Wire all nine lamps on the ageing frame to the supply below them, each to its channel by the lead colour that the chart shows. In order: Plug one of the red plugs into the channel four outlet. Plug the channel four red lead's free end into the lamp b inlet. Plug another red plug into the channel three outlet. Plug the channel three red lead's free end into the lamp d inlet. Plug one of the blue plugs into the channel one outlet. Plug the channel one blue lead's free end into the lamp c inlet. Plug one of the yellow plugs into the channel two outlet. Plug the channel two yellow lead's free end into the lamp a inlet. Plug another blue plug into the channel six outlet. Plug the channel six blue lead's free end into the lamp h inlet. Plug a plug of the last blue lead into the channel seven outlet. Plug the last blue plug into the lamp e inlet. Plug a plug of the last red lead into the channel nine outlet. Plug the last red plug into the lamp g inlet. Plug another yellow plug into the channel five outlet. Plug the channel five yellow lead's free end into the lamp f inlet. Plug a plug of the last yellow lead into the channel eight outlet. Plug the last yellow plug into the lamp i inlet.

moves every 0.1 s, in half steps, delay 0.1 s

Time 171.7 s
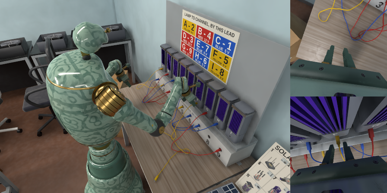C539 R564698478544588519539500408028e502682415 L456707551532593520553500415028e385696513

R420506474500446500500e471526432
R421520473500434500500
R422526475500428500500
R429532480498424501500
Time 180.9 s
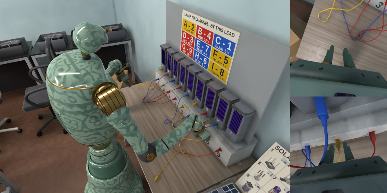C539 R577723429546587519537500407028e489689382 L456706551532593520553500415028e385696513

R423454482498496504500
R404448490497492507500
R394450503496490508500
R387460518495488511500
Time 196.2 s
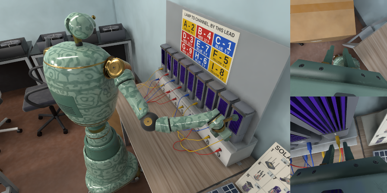C539 R590696407547586519537500407028e492660404 L380706592517593533589500454028e338696523

R395490457499500506500
R386504454499500508500
R383514454497500510500
R383520454497500510500e403506486
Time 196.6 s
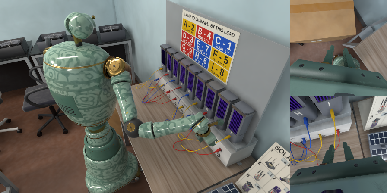C539 R566696398543589517537500407028e472661398 L380706592517593533589500454028e338696523

R383522454498498511500e406504494
R386520454498498511500e412498497
R392518457497500510500e418494500
R418512468497500507500e437494501
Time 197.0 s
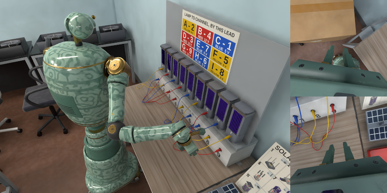C539 R542700388537592515537500407028e452662397 L380706592517593533589500454028e338696523

R446508480499500506500e462496503
R475504489
R492502496
hold
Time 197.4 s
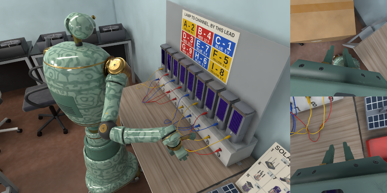C539 R535701385535592514537500407028e447661398 L380706592517593533589500454028e338696523

hold
hold
hold
hold
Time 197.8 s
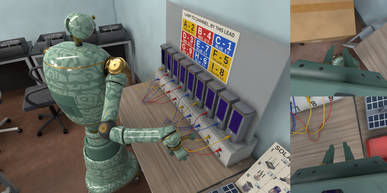C539 R535701385535593514537500407028e447661398 L380706592517593533589500454028e338696523

hold
hold
hold
hold
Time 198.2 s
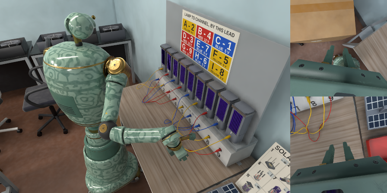C539 R535701385535593514537500407028e447661397 L380706592517593533589500454028e338696523

done
